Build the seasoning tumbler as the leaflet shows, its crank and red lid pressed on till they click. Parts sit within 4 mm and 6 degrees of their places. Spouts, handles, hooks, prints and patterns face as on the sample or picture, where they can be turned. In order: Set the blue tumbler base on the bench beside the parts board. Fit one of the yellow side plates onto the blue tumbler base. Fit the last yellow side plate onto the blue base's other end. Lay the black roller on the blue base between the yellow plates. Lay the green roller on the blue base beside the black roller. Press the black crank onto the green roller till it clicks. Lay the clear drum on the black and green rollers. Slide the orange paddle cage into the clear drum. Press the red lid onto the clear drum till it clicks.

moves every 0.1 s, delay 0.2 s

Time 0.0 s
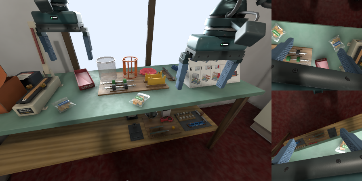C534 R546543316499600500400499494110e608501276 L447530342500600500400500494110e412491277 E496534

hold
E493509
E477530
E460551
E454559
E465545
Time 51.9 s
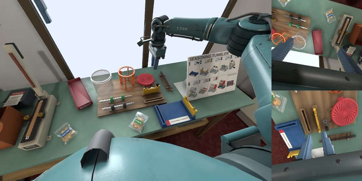C548 R528596379500600500477500597024e577530324 L426525331500600500403500475110e404485262 E485548

R500527500e500525500 L500527500e498524500
R500527500e500525500 L500526500e498523500
R500523500e500522500 L500523500e499522500
R500520500e500521500 L500521500e500521500
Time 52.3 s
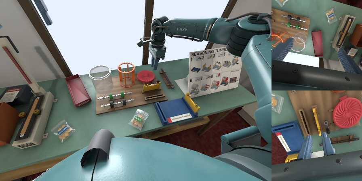C548 R528598379500600500477500597024e577530324 L426527331500600500403500475110e403485261 E485548

R500520500e500521500 L500521500e500521500
R500521500e500521500 L500521500e500521500
R500521500e500521500 L500520500e501521500
R500521500e500521500 L500521500e501522500
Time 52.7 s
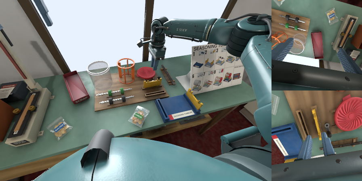C548 R528598379500600500477500597024e577530324 L426527331500600500403500475110e403485261 E485548

R500522500e500522500 L500522500e500522500
R500522500e500522500 L500522500e500522500
R500521500e500522500 L500521500e500522500
R500518500e500520500 L500518500e502521500
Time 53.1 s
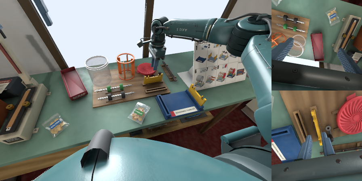C548 R528598379500600500477500597024e577530324 L426527331500600500403500475110e403485261 E485548

R500512500e500516500 L500512500e503517501
R500505500 L500505500
hold
hold
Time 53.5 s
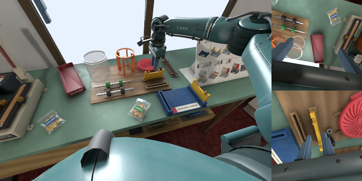C548 R528596379500600500477500597024e577530324 L426525331500600500403500475110e404485261 E485548

hold
hold
R503513500
R505524501500499500500
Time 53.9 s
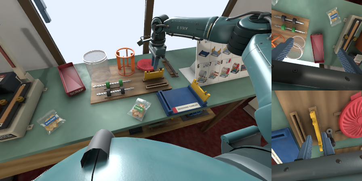C548 R528596379500600500477500597024e577530324 L426525331500600500403500475110e404486261 E485548

R505530501
R502528501
R501524501
R500519500
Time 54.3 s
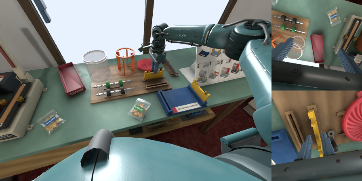C548 R530605379500600500476500597024e577534324 L426525331500600500403500475110e404486261 E485548

R500512500
R500506500
hold
hold
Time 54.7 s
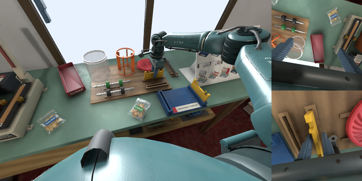C548 R530612379500600500476500597024e577538324 L426525331500600500403500475110e404486261 E485548

R500500500500500500476
hold
hold
hold
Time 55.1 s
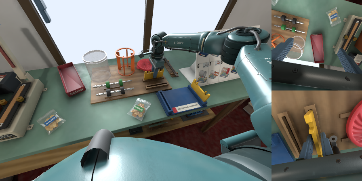C548 R530612379500600500476500597015e577538324 L426525331500600500403500475110e404486261 E485548

hold
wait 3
R500489500
R500479499500501500500
R500478497500507500500
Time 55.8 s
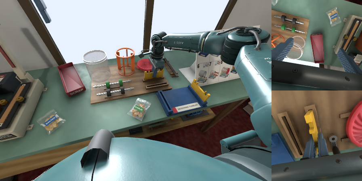C548 R530612379500600500476500597007e577538324 L426525331500600500403500475110e404486261 E485548

R501484493500513500500
R502489489500517500500
R503491485500518500500
R504493483499519500500
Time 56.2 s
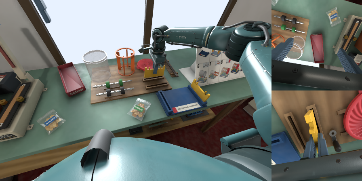C548 R530605378500600500486500599007e579535324 L426525331500600500403500475110e404486261 E485548

R504494482499519500500
R504495482500518500500e513493494
R504496482500518500500e512492494
R504496482500519500500
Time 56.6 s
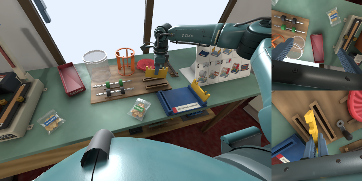C548 R531602372500600500510500600007e585532321 L426525331500600500403500475110e404486261 E485548

R504497481500519500500
R505497481500519500500
R505498481499519500500
R505498482499518499500
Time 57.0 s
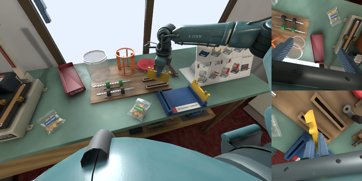C548 R533600363500600500539500592007e590530318 L426525331500600500403500475110e404486261 E485548

R505499481500518499500
R504499481500519500500
R504500481500519500500
R504500481500519500500
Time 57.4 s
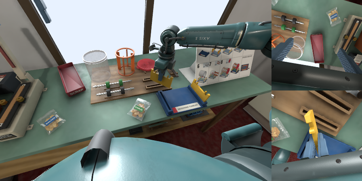C548 R535599355500600500562500578007e595529315 L426525331500600500403500475110e404486261 E485548

R504501481500519500500
R504501481500518500500
R504502481499518500500
R505503481499518500500e508498493
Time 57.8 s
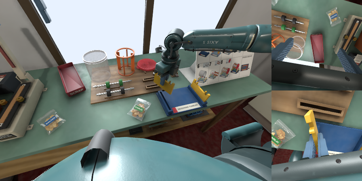C548 R536599347500600500581500558007e600529312 L426525331500600500403500475110e404486261 E485548

R504503482500518500500
R503503484500515500500
R502503487500511499500
R502503492499506499500
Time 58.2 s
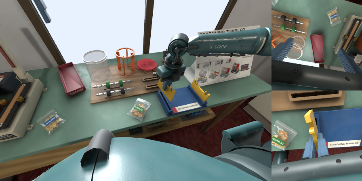C548 R538600340500600499593501538007e604528309 L426525331500600500403500475110e404486261 E485548

hold
R500500500
hold
R499499500501500500500
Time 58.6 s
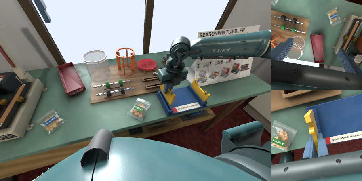C548 R539601336500600499597500525007e605529308 L426525331500600500403500475110e404486261 E485548

hold
R500502498498501500500
R501507493494501499500
R501510492494500499500
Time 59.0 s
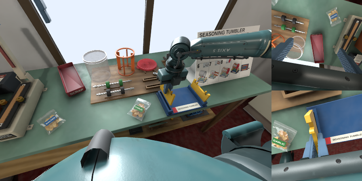C548 R538601336500600500597500525007e605529308 L426525331500600500403500475110e404486261 E485548

R501509496
R500507499499500500500
R500507500
R500506501
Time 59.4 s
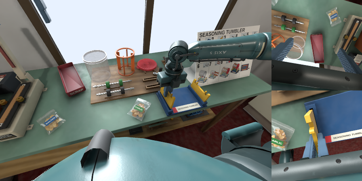C548 R539605333501600493597501524007e604530309 L426525331500600500403500475110e404486261 E485548

R499504502
R499503502501500500500
R500505501503500501500
R500508499505500502500
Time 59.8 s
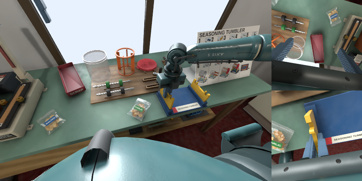C548 R538607334501600493597500524007e604531309 L426525331500600500403500475110e404486261 E485548

R500511499505500502500
R500513499503500501500
R500513500
R500509500
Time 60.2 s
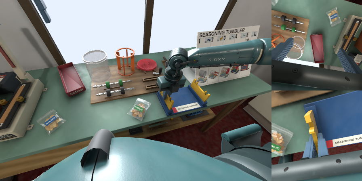C548 R539610333499600499597501524007e605532308 L426525331500600500403500475110e404486262 E485548

R500505500
hold
hold
hold
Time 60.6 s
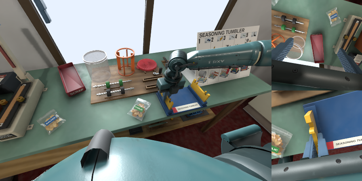C548 R539612334499600500597501524007e605533309 L426525331500600500403500475110e404486262 E485548

R500505500500500500513
hold
hold
hold
hold
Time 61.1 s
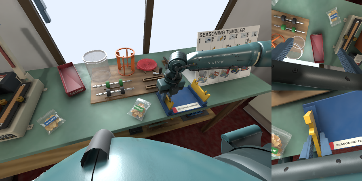C548 R539613333500600500597501524020e605534308 L426525331500600500403500475110e404486261 E485548

hold
R500487500
R500475500500501500506
R500468500500503500500e504487495
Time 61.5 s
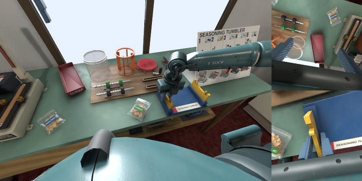C548 R539612333500600500597501524020e605534308 L426525331500600500403500475110e404486261 E485548

R499467499500506500500e501484496
R495466500500512500500e499485498
R490467501500517500500
R482472503500520500500
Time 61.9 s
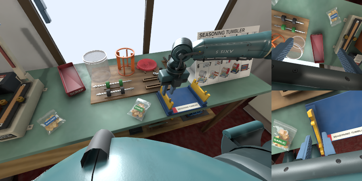C548 R538599333499600500598501518026e606529307 L426525331500600500403500475110e404486261 E485548

R475479504500520500500
R470489505500520499500
R467497506500520500500
R466504507500520500500
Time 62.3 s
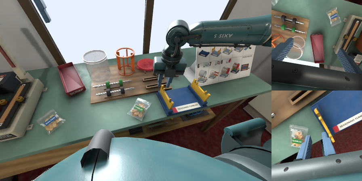C548 R530588335499600500599501489026e602523309 L426525331500600500403500475110e404486261 E485548

R466508507500520500500
R467512507500519500500
R468513508500519501500
R469514508501520501500
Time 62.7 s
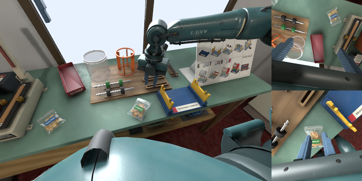C548 R516590338500600500592500461026e588521317 L426525331500600500403500475110e404486261 E485548

R469514508501520500500e467501511
R469514508500520500500
R468514509500520500500
R469512509500520501500
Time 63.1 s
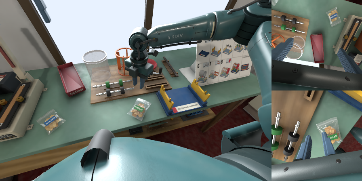C548 R503596341500600500577500437026e575523323 L426525331500600500403500475110e404486261 E485548

R469509510501519501500
R469503511501519500500
R469500511500519500500
R468499510500520501500
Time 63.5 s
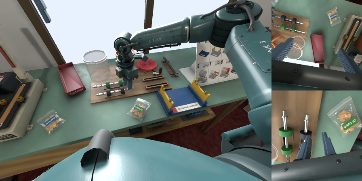C548 R490601345500600500556501417026e561525326 L426525331500600500403500475110e404486261 E485548

R470500508501519500500
R474504505501516500500
R480506502500512500500
R489505501500507501500
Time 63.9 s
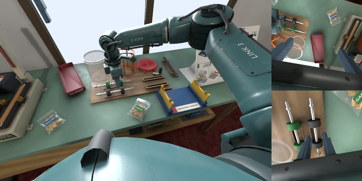C548 R477601350500600501531501405026e547527326 L426525331500600500403500475110e404486261 E485548

hold
hold
hold
R501510500500499499500
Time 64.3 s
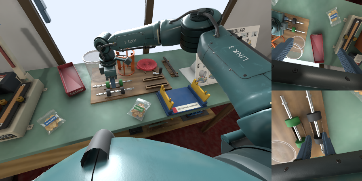C548 R473602350499600501522501403026e541528326 L426525331500600500403500475110e404486261 E485548

R502521499
R502528499499499499500
R502527500
R501523500500499500500
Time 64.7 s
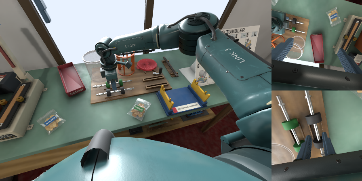C548 R473608350500600500523500403026e541531326 L426525331500600500403500475110e404486261 E485548

R500517500
R500509500
R500504500
hold
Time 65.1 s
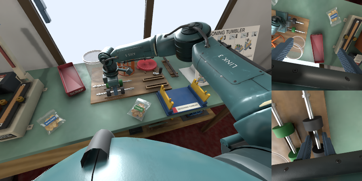C548 R474617350501600500524500403026e540536326 L426525331500600500403500475110e404486261 E485548

R500501500500500500474
hold
hold
hold
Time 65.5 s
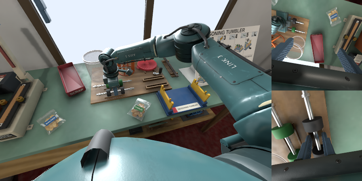C548 R474617350501600500524500403020e540537326 L426525331500600500403500475110e404486261 E485548

hold
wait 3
R500492500
R503484500
R511481502
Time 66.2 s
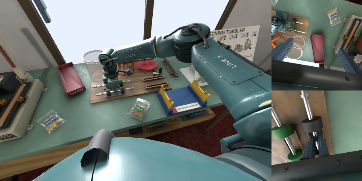C548 R474617350501600500524500403009e540537326 L426525331500600500403500475110e404486261 E485548

R522483503
R534483505
R543481506
R549480506
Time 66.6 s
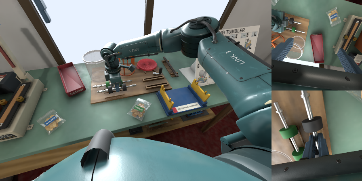C548 R478611350500600500524500403009e545532327 L426525331500600500403500475110e404486261 E485548

R550480506e546483494
R551481506
R550481505
R551482504
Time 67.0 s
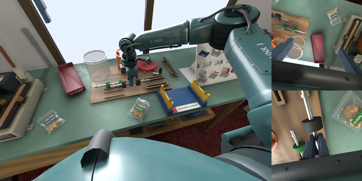C548 R498603352500600500524500403009e564526326 L426525331500600500403500475110e404486261 E485548

R552483504
R552485503
R552487502
R553491500
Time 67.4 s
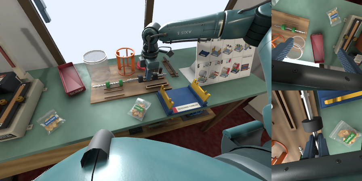C548 R519595354500600500524500403009e583522320 L426525331500600500403500475110e404486261 E485548

R553496498e538502475
R552505494
R548511491
R538515491
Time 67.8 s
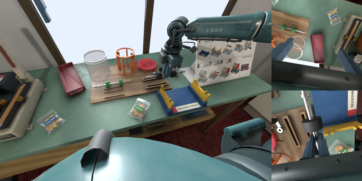C548 R539591354500600500524500403009e600523310 L426525331500600500403500475110e404486261 E485548

R527514492
R514509495
hold
R500500500
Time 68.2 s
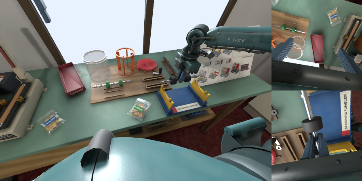C548 R558597350500600500524500403009e612528301 L426525331500600500403500475110e404486261 E485548

hold
R500501500500500501500
R500505500499500503500
R500509499498500505500
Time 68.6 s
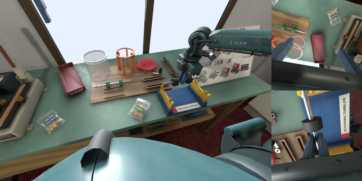C548 R559598350501600500524500403009e613528300 L426525331500600500403500475110e404486261 E485548

R500510499499500504500
R500509499
R501506500
R502504501
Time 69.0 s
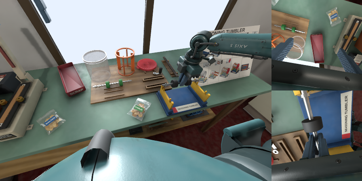C548 R559602349495600499524500403009e614530299 L426525331500600500403500475110e404486261 E485548

R502504501500500499500
R501506500500500498500
R500507500501500497500
R499506500501500497500
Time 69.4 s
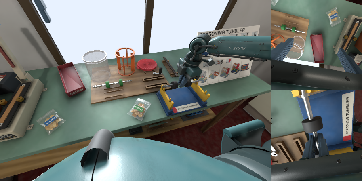C548 R560604349496600499524500403009e614531299 L426525331500600500403500475110e404486261 E485548

R499504499
hold
hold
R499502500499500501511
